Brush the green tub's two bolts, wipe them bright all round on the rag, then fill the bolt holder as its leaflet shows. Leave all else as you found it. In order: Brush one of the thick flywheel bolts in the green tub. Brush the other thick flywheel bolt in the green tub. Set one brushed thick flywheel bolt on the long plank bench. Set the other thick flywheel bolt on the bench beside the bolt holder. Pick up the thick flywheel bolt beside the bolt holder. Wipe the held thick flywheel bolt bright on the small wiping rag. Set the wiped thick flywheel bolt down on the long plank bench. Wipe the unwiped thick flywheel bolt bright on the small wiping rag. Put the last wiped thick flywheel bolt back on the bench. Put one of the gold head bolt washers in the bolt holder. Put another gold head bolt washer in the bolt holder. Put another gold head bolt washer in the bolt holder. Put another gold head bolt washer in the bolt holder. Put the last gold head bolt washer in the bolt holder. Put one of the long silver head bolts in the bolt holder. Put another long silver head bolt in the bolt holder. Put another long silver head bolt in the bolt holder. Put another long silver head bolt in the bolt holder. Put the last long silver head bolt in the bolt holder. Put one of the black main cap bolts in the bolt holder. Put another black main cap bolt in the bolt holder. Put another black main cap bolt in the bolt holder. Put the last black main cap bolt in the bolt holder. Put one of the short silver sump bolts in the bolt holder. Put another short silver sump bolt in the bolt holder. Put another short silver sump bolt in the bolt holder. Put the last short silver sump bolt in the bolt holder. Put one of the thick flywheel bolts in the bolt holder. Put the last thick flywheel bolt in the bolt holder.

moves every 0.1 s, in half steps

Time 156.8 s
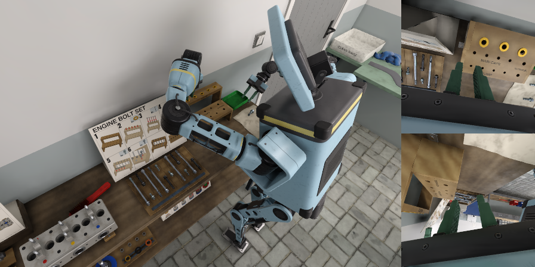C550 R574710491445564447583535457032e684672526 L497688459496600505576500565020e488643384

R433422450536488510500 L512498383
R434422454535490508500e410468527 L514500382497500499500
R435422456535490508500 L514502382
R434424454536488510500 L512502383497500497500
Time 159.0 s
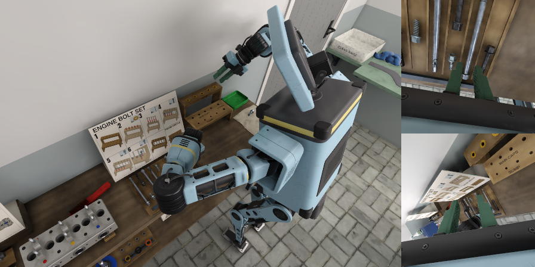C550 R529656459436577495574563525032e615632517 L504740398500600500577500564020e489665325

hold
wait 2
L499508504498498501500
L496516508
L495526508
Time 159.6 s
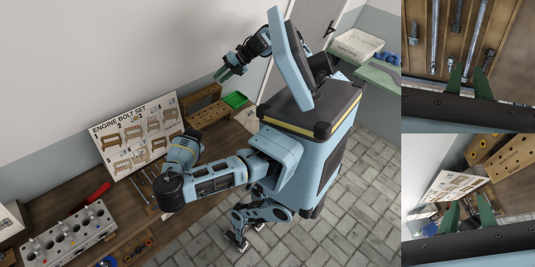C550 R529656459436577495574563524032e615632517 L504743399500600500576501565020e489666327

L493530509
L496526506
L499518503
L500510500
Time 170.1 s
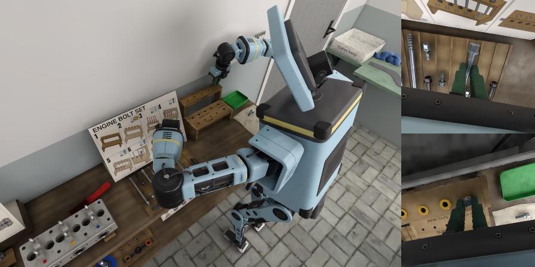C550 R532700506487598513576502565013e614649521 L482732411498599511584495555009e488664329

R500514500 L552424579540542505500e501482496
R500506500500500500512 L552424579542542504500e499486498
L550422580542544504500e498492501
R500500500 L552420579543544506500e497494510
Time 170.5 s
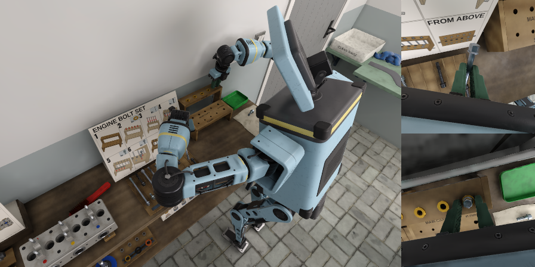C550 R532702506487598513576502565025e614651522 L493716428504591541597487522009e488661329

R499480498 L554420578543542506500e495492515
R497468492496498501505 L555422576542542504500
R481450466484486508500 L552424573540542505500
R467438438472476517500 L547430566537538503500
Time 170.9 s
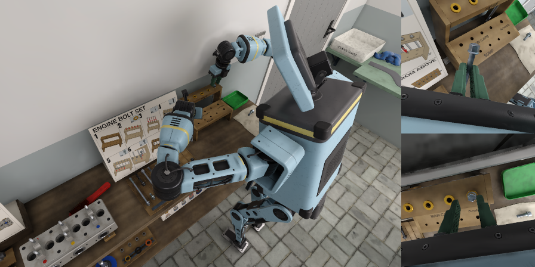C550 R531695502484598507573507568030e613649521 L505698445517575564598490485009e486660333

R458436415463468522500e492500495 L537448548527526503500
R454438404458464524500e484508491 L521468528518516502500
R451436401456462525500 L509484514509508501500
R454438402456462525500
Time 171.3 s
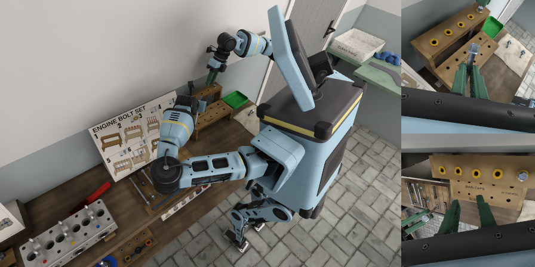C550 R521681482470591472550540577030e610650519 L510690452526566571595495470009e485660337

R457450405461466523500
R464466413466472519500
R475494437479484512500
R490516466
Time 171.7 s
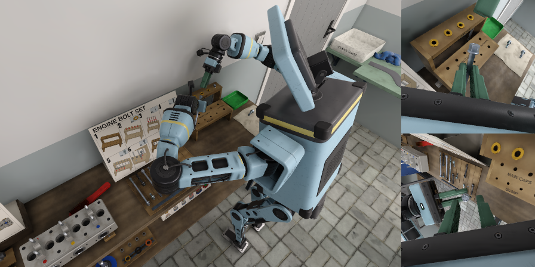C550 R513674464467577445527563573030e602657514 L510690452526566571595495470009e485660337

R497516486
hold
hold
hold
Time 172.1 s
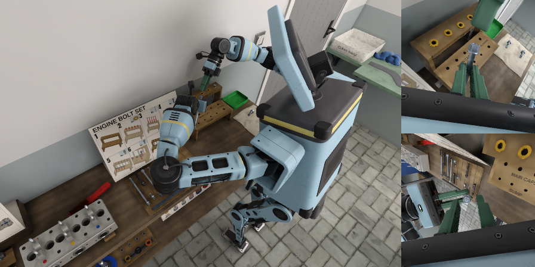C550 R513676463467576445527564572030e602658514 L510690452526566571595495470009e485660337

R500508487e500498500
R499518475e497502499
R499520473
R499518479
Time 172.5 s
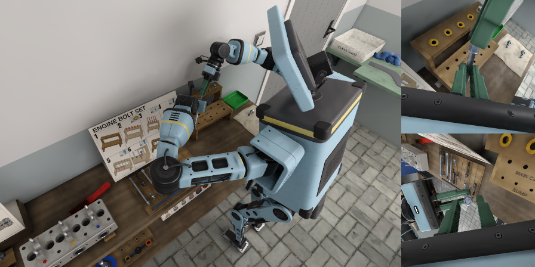C550 R513679458467577445527564572030e601659514 L510690452526566571595495470009e485660337

R498512490
hold
hold
R500498500500500500470
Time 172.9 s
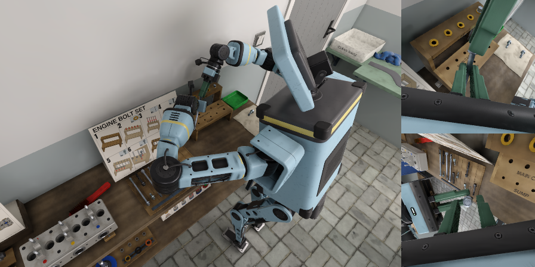C550 R513681457467577445527564572030e601660513 L510690452526566571595495470009e485660337

hold
hold
hold
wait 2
L500500500500500500517
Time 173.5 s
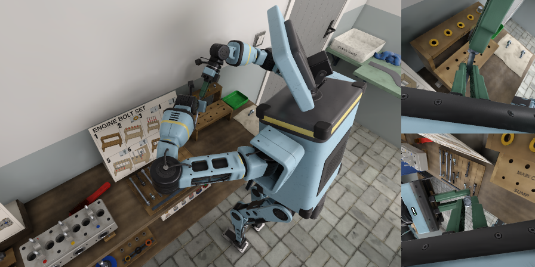C550 R513680457467577445527564572013e601660513 L510690452526566571595495470009e485660337

hold
hold
hold
L497494492
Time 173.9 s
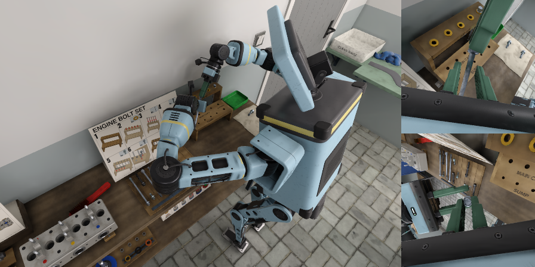C550 R513680457467577445527563572013e601660513 L510690452526566571595495470026e485660337

L493484481
R502494506502502499500 L482492457494494500495
R504486518507506495500 L468516431484484497500
R507472536516512492500 L458540413475474496500
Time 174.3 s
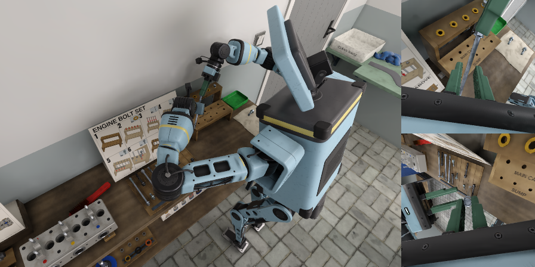C550 R513679459467578447529561573013e601658514 L506690443522569568597492476021e488660329

R511456560525520487500 L453560406471470496500
R516442577532528482500 L452570405468468495500
R519434587536530481500 L452574405466466495500
R520430591537532480500e503412478 L452572405464466496500
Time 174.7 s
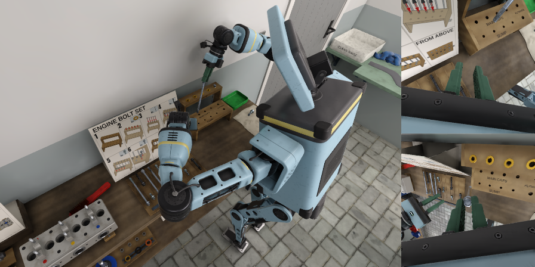C550 R516667475470591473550539577013e602642512 L496704422510583555599486503021e494661315

R520428591537532478500e504414469 L452572405466466495500
R520430589537532478500 L452572403466466495500
R520432584536530481500 L454570402466466495500
R516452567529522485500 L454570404467466497500
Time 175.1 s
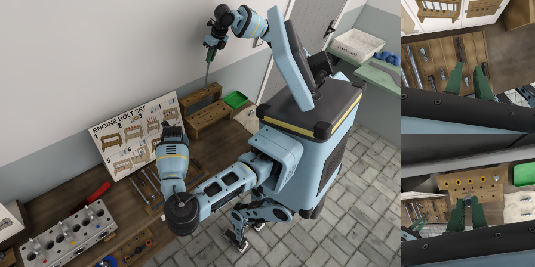C550 R521652494483598505571509569013e602626505 L486720401502594533594487532021e500661307

R511484541518514491500 L454570404467466497500
R505506519509508495500 L457568405466466495500
L458562409468468495500
L466552423473474497500
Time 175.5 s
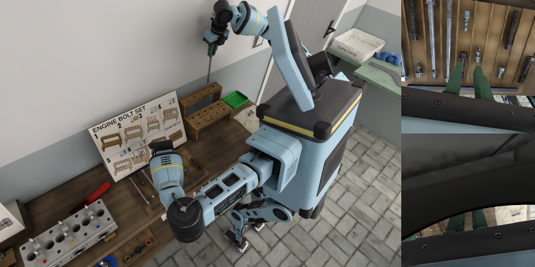C550 R522651500488598514576500564013e601624503 L476735380500600509582495557021e502662304

L478536444480482499500
L487520471489490500500
hold
L499502498
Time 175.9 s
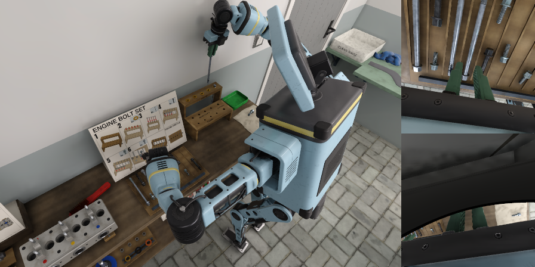C550 R522651500488598514576500565013e601624503 L473740372500600500576500564021e502663304

L500500500
hold
R502506499 L499504503
R503516497 L498512505
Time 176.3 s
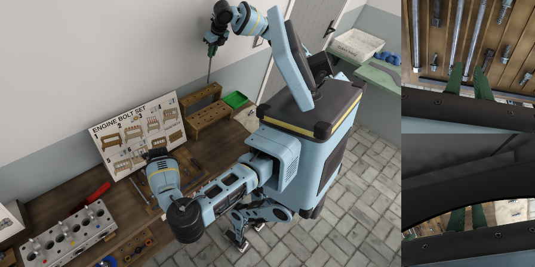C550 R522652499488598514576500565013e601624503 L472741372500600500577500564021e502663304

R505528496 L496522506500498500500
R506538493 L496530508
R506538493502500499500 L498530505
R503530497 L499522503
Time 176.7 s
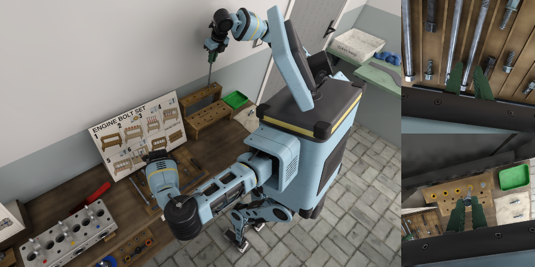C550 R523660498488598515576500565013e602627506 L472747373500600500576500565021e500664307

R501518497 L500514500
R502508499
hold
hold
hold
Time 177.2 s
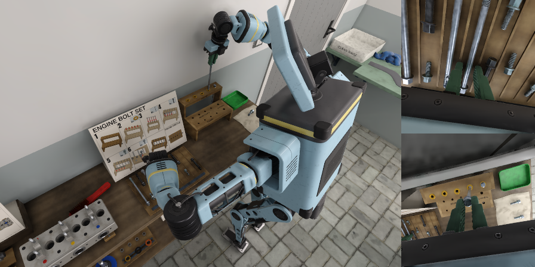C550 R524661498488598515576500565013e603629507 L472748373500600500576500565021e500665307

R499506498
R499512496
R497516499
R500514500
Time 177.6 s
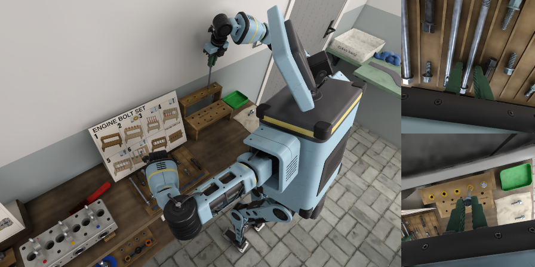C550 R523664498488598515576500565013e602630508 L472748373500600500576500565021e500665307

R500510500
hold
hold
hold
R500514500 L500500500500500500479
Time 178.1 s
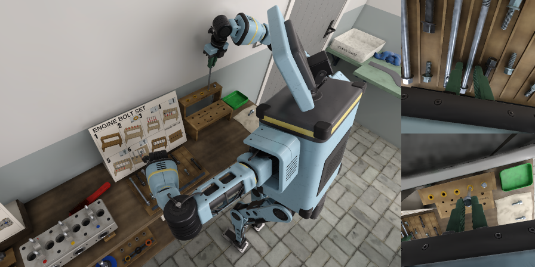C550 R523665498488598515576500565013e603631508 L472748373500600500576500565021e500665307

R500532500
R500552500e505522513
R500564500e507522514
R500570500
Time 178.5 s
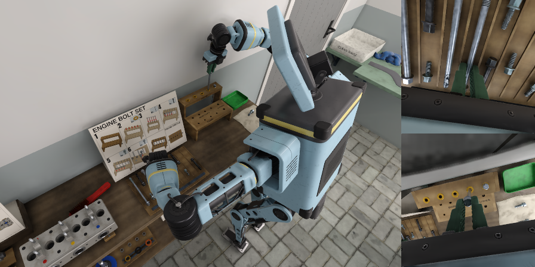C550 R523675498488598515576500565013e603635511 L472748373500600500576500565009e500665307

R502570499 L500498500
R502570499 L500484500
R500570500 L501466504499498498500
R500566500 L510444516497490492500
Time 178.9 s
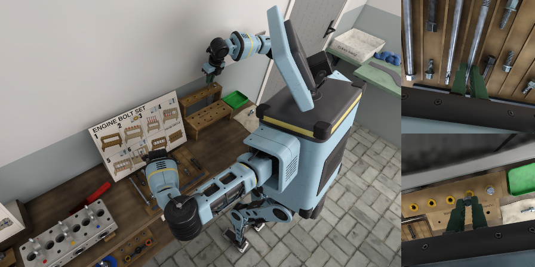C550 R523691498488598515576500565013e603643514 L472744373500600500576500565009e500664306

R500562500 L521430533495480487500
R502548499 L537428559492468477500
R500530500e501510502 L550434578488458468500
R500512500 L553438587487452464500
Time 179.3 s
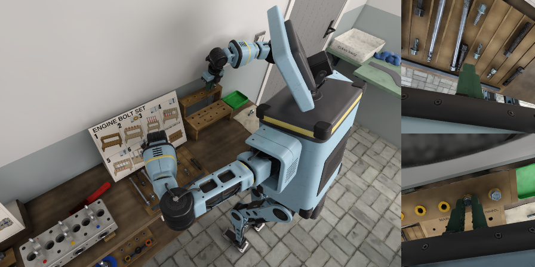C550 R523701498487598515576500565013e604648515 L479729385517599497558493581000e495664315

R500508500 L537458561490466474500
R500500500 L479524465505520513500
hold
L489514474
